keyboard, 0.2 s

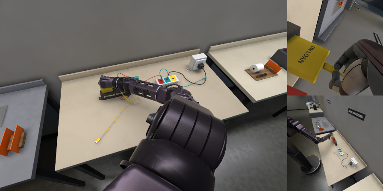R -229 572 550, -42 35 84, -90 -5 -43, 0, tips 12 36 90, 16 42 91, 6 38 52, -8 36 47, -18 35 43. Base. Head -61 53. Camera 718, 0 80 61, 100 0 0

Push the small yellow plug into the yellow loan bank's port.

> f1 s2
